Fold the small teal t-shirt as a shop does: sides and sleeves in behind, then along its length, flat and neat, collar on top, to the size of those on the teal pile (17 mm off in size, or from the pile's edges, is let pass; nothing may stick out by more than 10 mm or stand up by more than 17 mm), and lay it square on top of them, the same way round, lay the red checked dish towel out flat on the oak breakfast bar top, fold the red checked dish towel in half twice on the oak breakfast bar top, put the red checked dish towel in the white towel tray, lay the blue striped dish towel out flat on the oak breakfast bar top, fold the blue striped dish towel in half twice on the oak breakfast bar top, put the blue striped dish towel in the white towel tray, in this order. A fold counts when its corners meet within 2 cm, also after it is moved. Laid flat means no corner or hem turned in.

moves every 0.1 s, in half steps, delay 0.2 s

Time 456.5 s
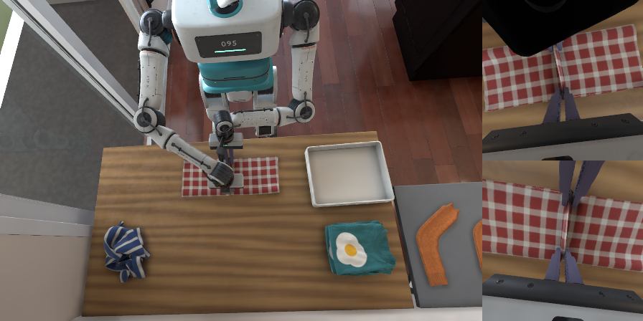C572 R469774303500600500600500500011e409694346 L469773333499596473400499500009e541724368

L502506502500500500495
hold
hold
hold
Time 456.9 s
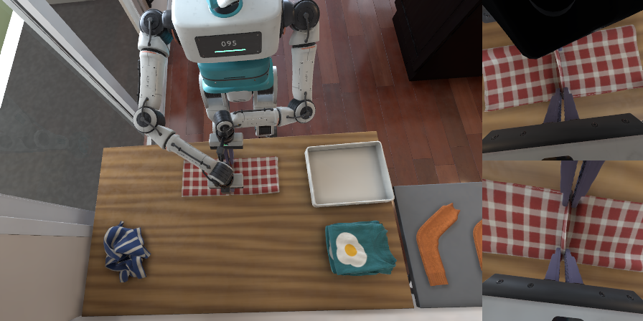C572 R469774303500600500600500500009e409694346 L469773333499596473400499500007e541724368

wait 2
L502504502
R500492498 L502494502
R500480498 L500482500
R500470498 L500472500
R498468500e494476493 L500468502
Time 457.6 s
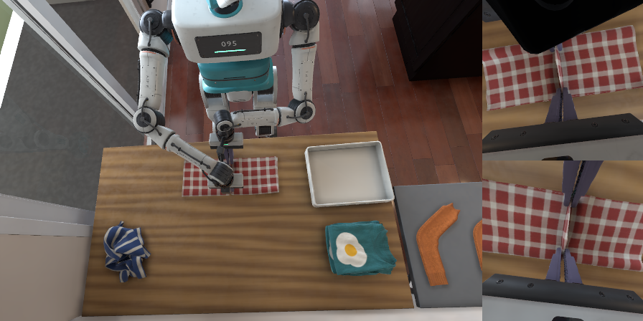C572 R469773303500600500600500501008e409694346 L469772333499596473400499500004e541724368

R500470502e495480495 L498470500
R500474500e497486497 L500472498502500498490
R500484500 L500482500
L500496500500500500500
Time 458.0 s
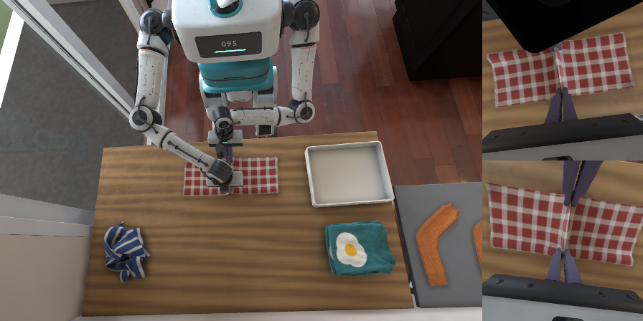C572 R469766303500600500600500500008e407690345 L469765333500596474400499500004e540722367

hold
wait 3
L502500502500500500513
L502498502500500500529
L502498500
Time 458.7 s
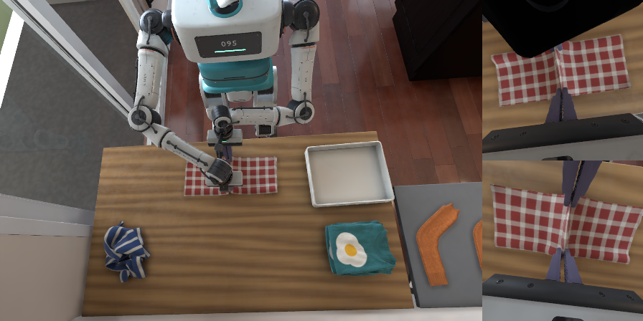C572 R469765303500600500600500500008e407689345 L469764333500596474400500500003e539721366

L502498500500500500540
L502498500500500500540
L502498500500500500540
L504498499
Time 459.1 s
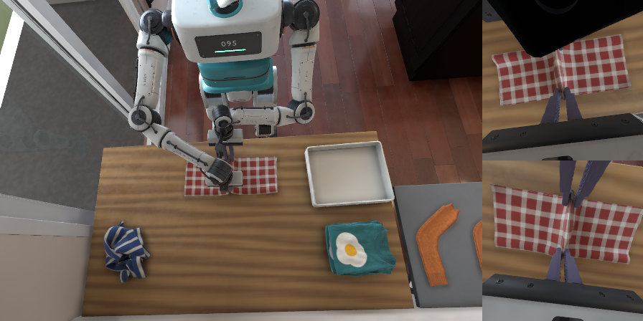C572 R469765303500600500600500500008e407689345 L469764333500596474400500500036e540721366

hold
hold
hold
hold
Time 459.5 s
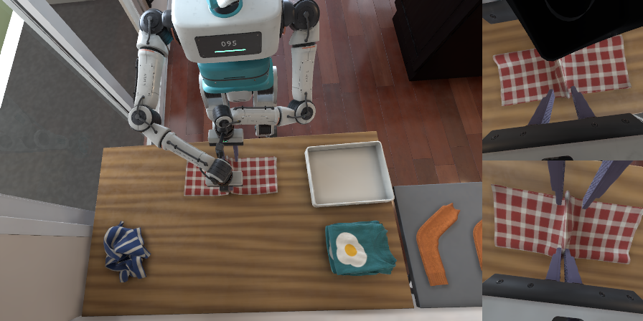C572 R469765303500600500600500500008e407689345 L470763333500596474400500500054e540721366

hold
hold
L498510498
L495522497500500500497
L493526497
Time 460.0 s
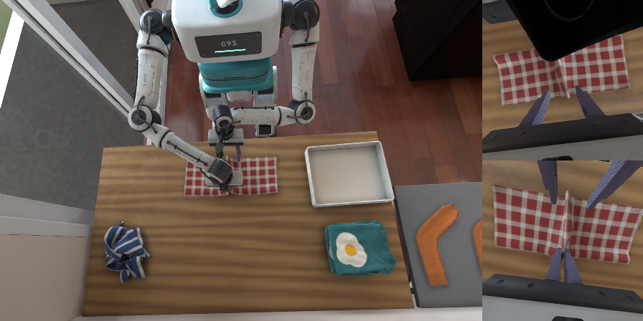C572 R469765303500600500600500500008e407689345 L470764333500596474400500500065e540721366

L493524497
L493524495
L493522495
L498514498
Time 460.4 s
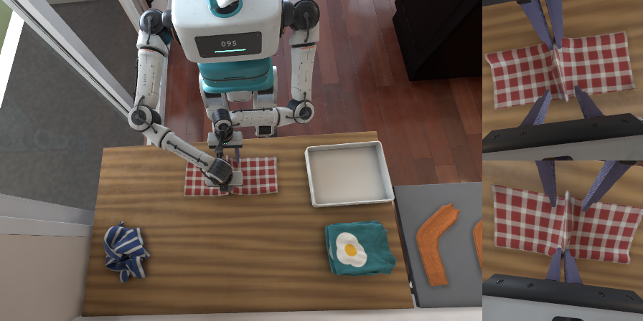C572 R469765303500600500600500500008e407689345 L468769333500597474400500500062e539722367

hold
hold
L500500500500500500497
hold
hold
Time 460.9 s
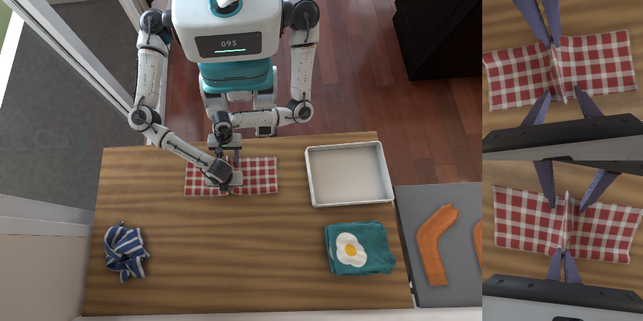C572 R469765303500600500600500500008e407689345 L468772332500596474400500500062e539723368

hold
hold
L500500500500500500497
hold
L500500500500500500497
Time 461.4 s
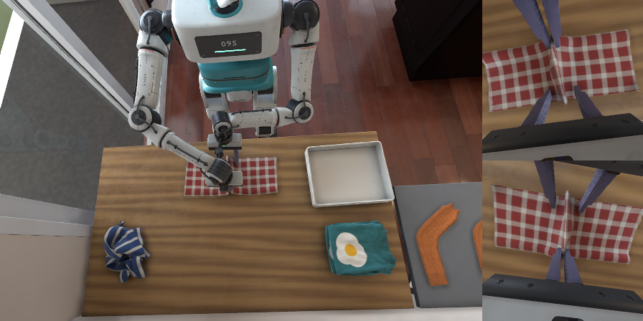C572 R469765303500600500600500500008e407689345 L468772332500596474400500500056e539723368

hold
L500500500500500500497
hold
L500500500500500500497
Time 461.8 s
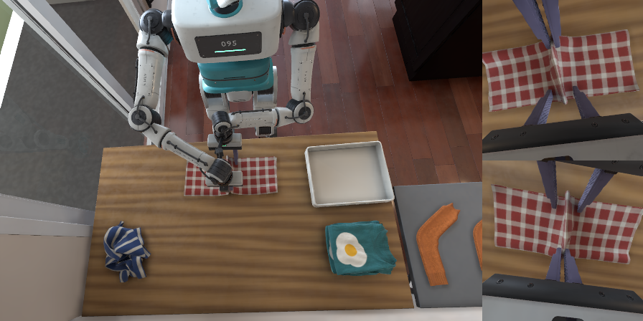C572 R469765303500600500600500500008e407689345 L468771332500596474400500500050e539723368

hold
L500500500500500500497
hold
L500500500500500500497
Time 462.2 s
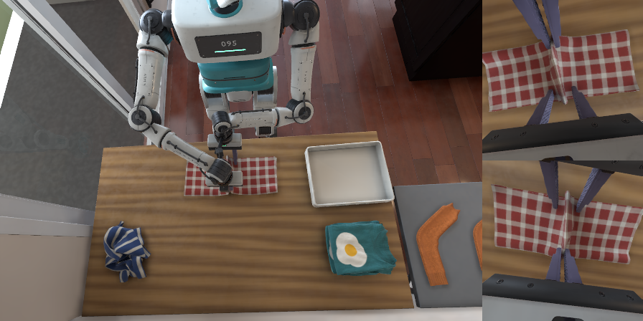C572 R469765303500600500600500500008e407689345 L468771332500596474400500500044e539723368

hold
L500500500500500500497
hold
hold
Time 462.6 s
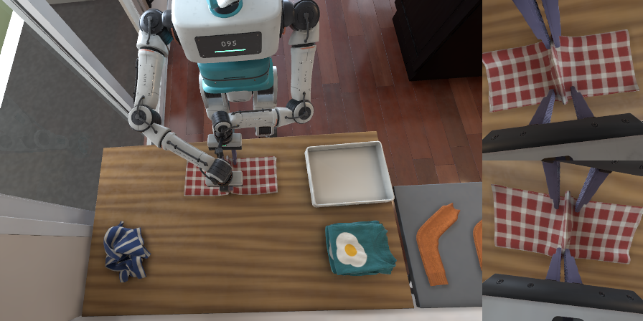C572 R469765303500600500600500500008e407689345 L468771332500596474400500500038e539723368

L500500500500500500497
hold
L500500500500500500497
hold
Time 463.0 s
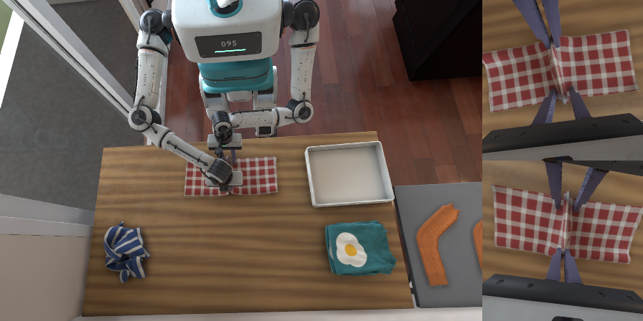C572 R469765303500600500600500500008e407689345 L468771332500596474400500500035e539723368

L500500500500500500497
hold
L500500500500500500497
hold
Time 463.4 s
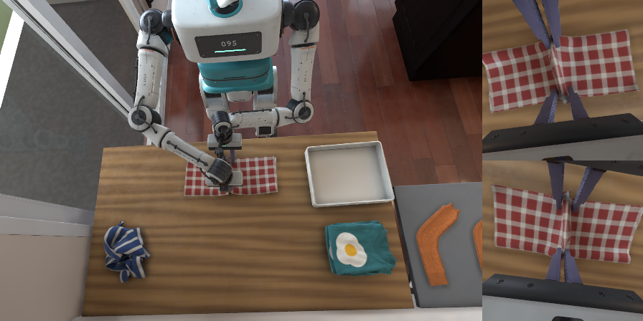C572 R469765303500600500600500500008e407689345 L468771332500596474400500500029e539723368

L500500500500500500497
hold
L500500500500500500497
hold
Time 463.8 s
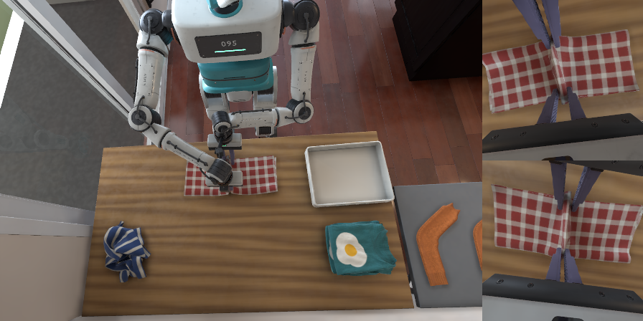C572 R469765303500600500600500500008e407689345 L468771332500596474400500500023e539723368

L500500500500500500497
hold
L500500500500500500497
hold
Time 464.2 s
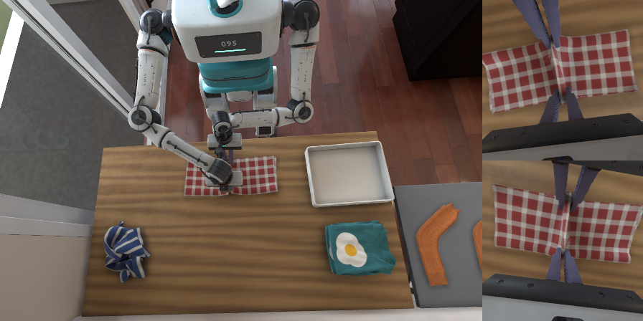C572 R469765303500600500600500500008e407689345 L468771332500596474400500500017e539723368

L500500500500500500497
hold
L500500500500500500497
hold
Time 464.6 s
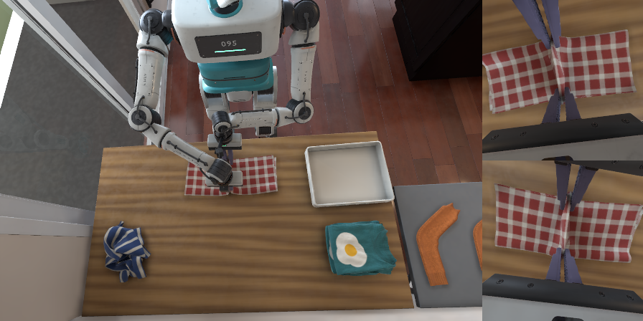C572 R469765303500600500600500500008e407689345 L468771332500596474400500500011e539723368

L500500500500500500497
hold
hold
hold
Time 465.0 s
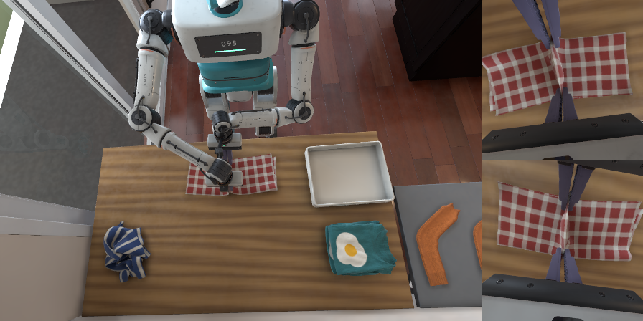C572 R469765303500600500600500500008e407689345 L468771332500596474400500500004e539723368

hold
L502496500500500500506
L502488500
L502484500
L500484502
L502484502
L502486500
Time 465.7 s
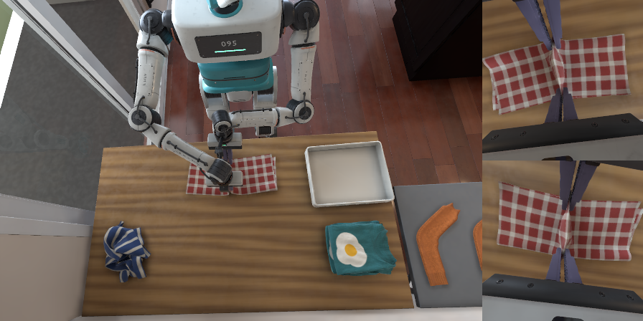C572 R469765303500600500600500500008e407689345 L468769332500596474400500500004e539722367

L502492500
L500496500
hold
hold
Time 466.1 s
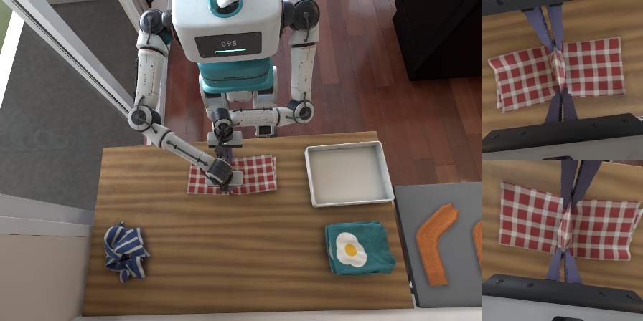C572 R469765303500600500600500500008e407689345 L469767332500597474400500500004e539722367

hold
L500500500500500500510
L500500500500500500509
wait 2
L500500500500500500513
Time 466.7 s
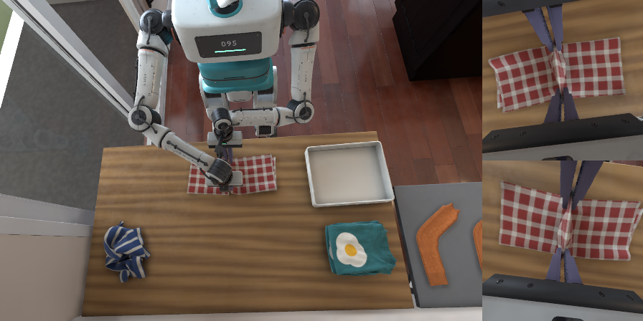C572 R469765303500600500600500500008e407689345 L469766332500596474400500500013e539722367

hold
hold
L500498500
L500498500500500500513
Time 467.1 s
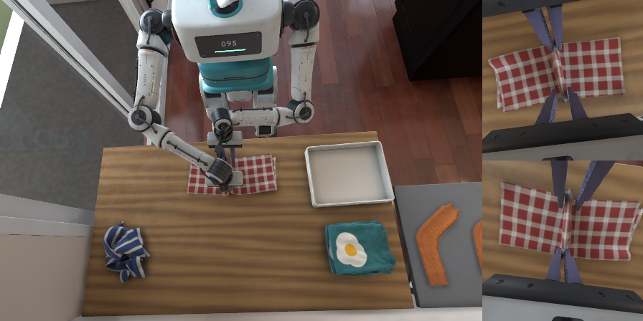C572 R469765303500600500600500500008e407689345 L469766332500596474400500500026e539722367

hold
L500496502
L503472505
L507446511e507474476
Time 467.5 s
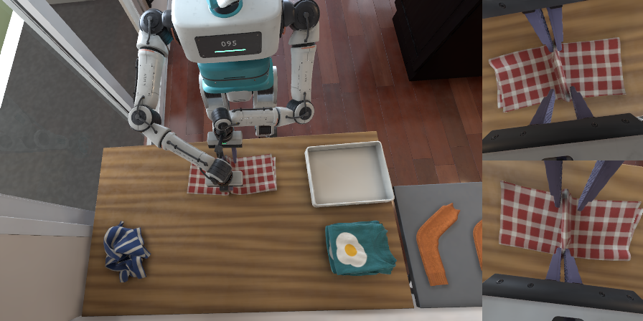C572 R469765303500600500600500500008e407689345 L469766332500597474400500500039e539722366

L507436513e512454462
L513442511500500500497e518446461
L531470510e539454473
L548500506e560462485
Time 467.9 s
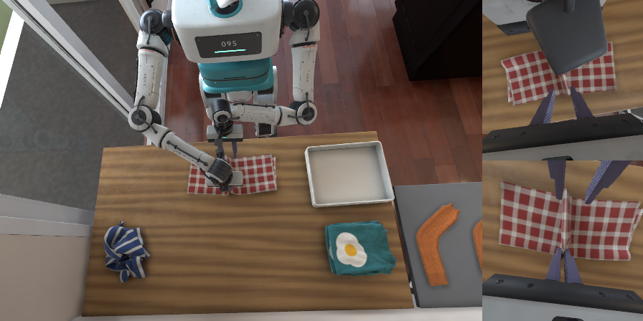C572 R469765303500600500600500500008e407689345 L470755335500596473400500500039e540716362

L556514504e570464491
L556514504502500500497e566474500
L554514504e558492512
L556516504500500500497e558500520
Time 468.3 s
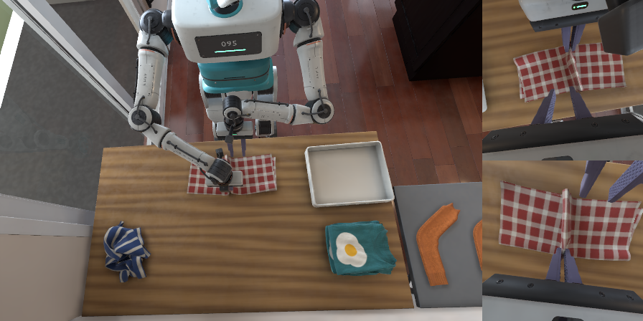C572 R469765303500600500600500500008e407689345 L481754336500596473400500500033e552707357

L558526503500500500500
L560536503502500500497
L560542503
L562542503500500500497
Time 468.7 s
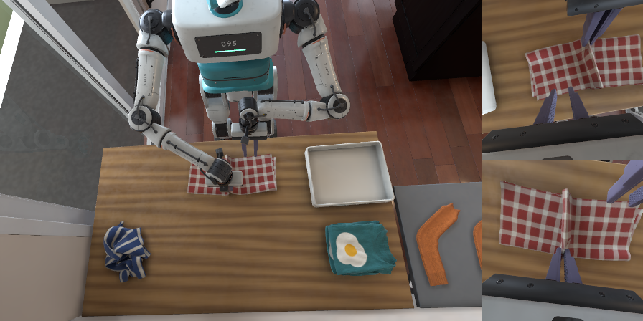C572 R469765303500600500600500500008e407689345 L495760337499597474400499500027e569707363

L562542505
L558538503500500498497
L535522500
L510506500500500500497
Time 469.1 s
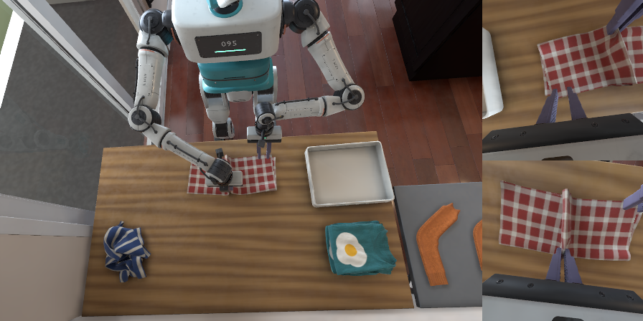C572 R469765303500600500600500500008e407689345 L507768337499597474400499500021e579707370

L500500500
L500500500500500500497
hold
L500500500500500500497
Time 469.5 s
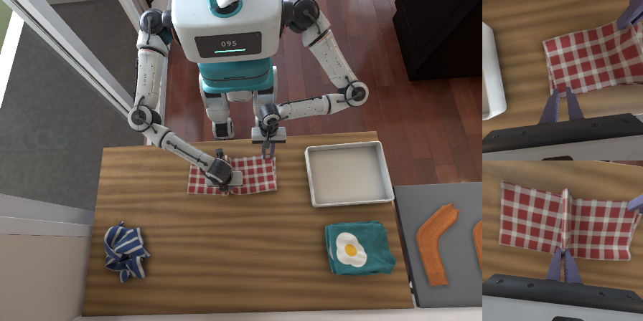C572 R469765303500600500600500500008e407689345 L510770337500597474400500500015e583707373

hold
L500500500500500500497
hold
hold
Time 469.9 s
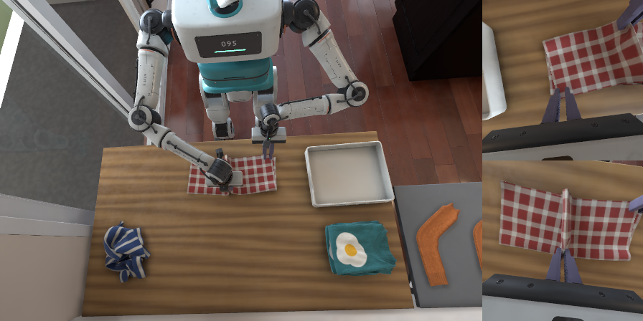C572 R469765303500600500600500500008e407689345 L510770337500596474400500500009e583707373

L498506500
L495512503500500500510
L493518506
L493518506
L498512502
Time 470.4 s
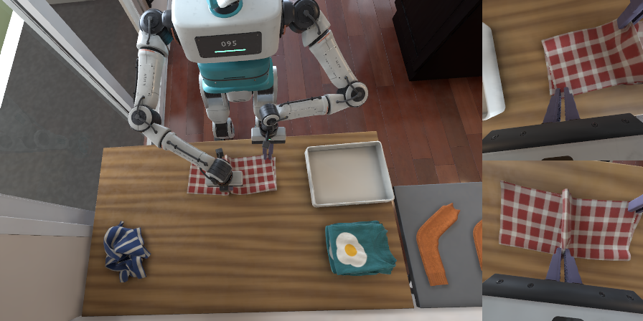C572 R469765303500600500600500500008e407689345 L509771338500596474400500500009e583708374

L508506498
L512504497
L514504497
L514504497
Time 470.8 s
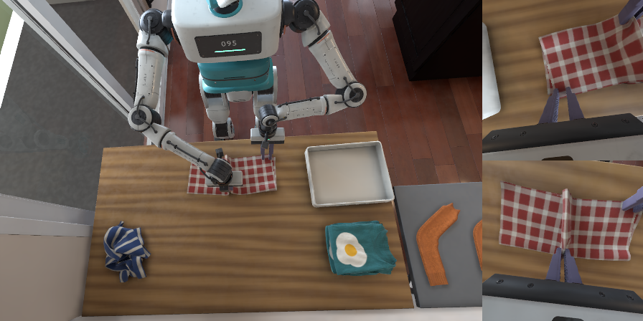C572 R469765303500600500600500500008e407689345 L509774338499596473400499500019e582709374

L513502495
L511502495
L511502495
L507494496e505488497
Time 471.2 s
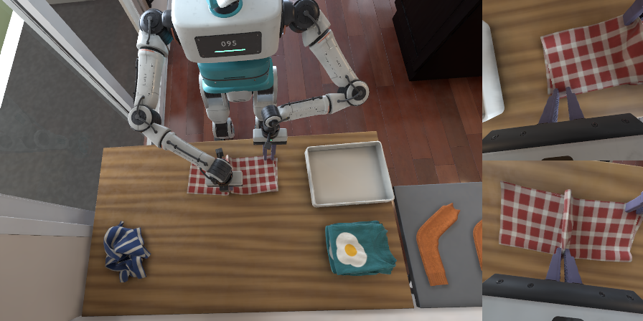C572 R469765303500600500600500500008e407689345 L511774337499596474400499500019e584708375

L504482499500500500511
L487466499
L469454499
L471464498
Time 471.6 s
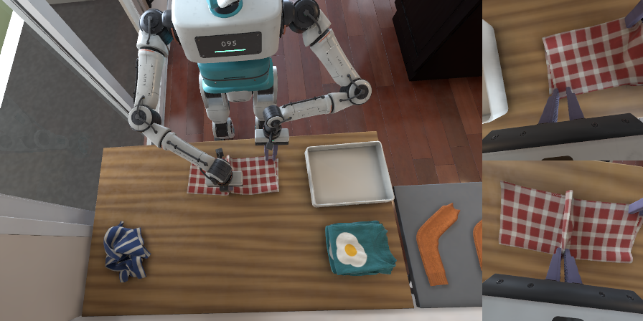C572 R469765303500600500600500500008e407689345 L513772337499596474400499500019e585706375

L487486499
hold
hold
hold
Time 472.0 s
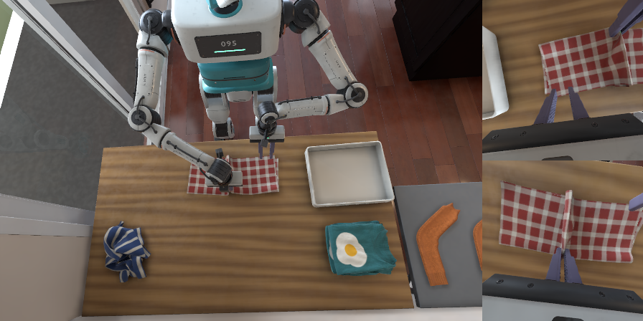C572 R469765303500600500600500500008e407689345 L508765336500596474400500500030e581705371

hold
hold
L504504499500514500503
L509510496500530500505
L513512495500536502500
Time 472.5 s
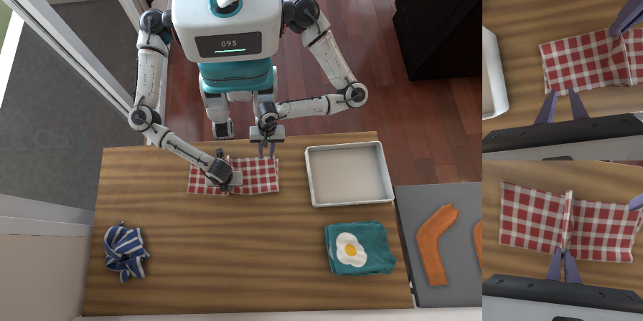C572 R469765303500600500600500500008e407689345 L508765336499596474400499502030e581705371

L513510495500536502508
L513510493500534502500
L511510493500534502503
L513510493500534500500
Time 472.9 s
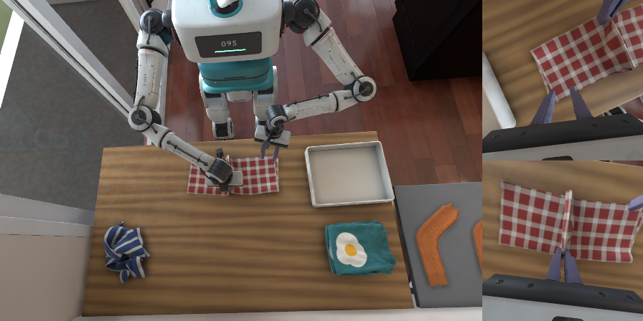C572 R469765303500600500600500500008e407689345 L511768335491597475404499528038e587703374

L513512493500532500500
L507514496500520502500
L502518500
L500520502
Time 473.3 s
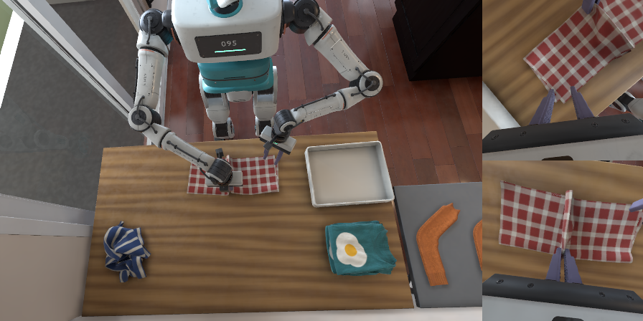C572 R469765303500600500600500500008e407689345 L513770334485597479414498551041e592700378

L500520500500500500496
hold
L502506500500500500490
L504506499500500502490
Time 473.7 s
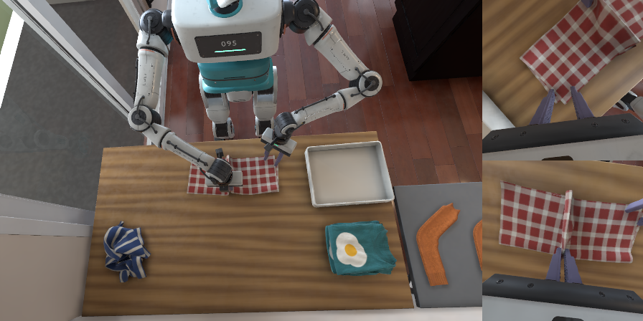C572 R469765303500600500600500500008e407689345 L513774334484596479415497552041e592701379

L506506499502500502497
L506506499e503492497
L508506498502498502494
L506506499
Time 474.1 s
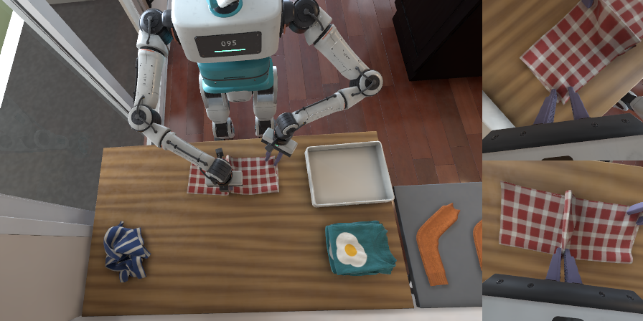C572 R469765303500600500600500500008e407689345 L514774333484596479415497552028e593700379

L506506499502500502497
L508506498502500502500
L508506498502500502496
L508506498503498503500
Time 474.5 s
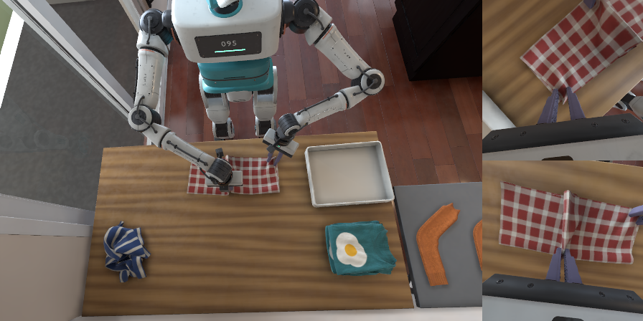C572 R469765303500600500600500500008e407689345 L515774333482596480415495552021e594699379

L506502499
L506492499
L504476499
L500466500
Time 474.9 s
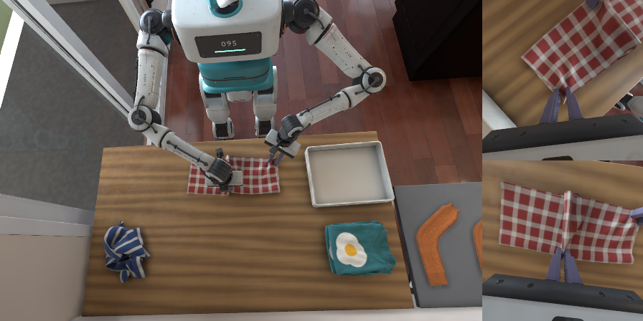C572 R469765303500600500600500500008e407689345 L516773332480596481415493551018e595699380

L500468500
L500482500
hold
hold
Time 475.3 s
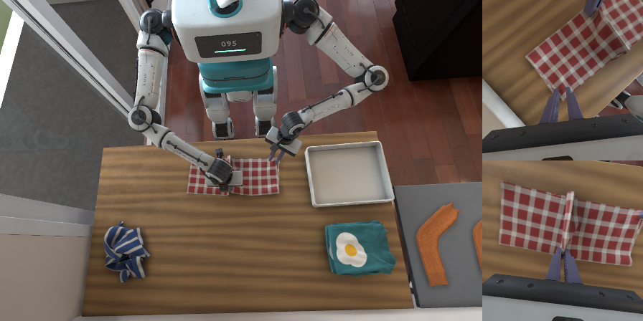C572 R469765303500600500600500500008e407689345 L516767332481596481414493551018e596696380

hold
R500500500500500500507
hold
hold
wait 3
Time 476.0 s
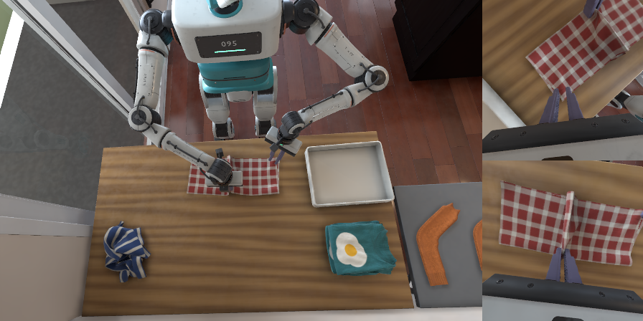C572 R469765303500600500600500500015e407689345 L516767332481596481414493551018e596696380

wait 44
R500500500500500500515
hold
hold
hold
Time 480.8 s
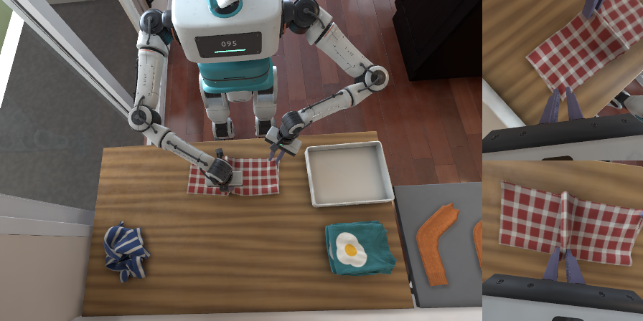C572 R469765303500600500600500500015e407689345 L516767332480596481414493551018e596697380

hold
hold
R500500500500500500515
hold
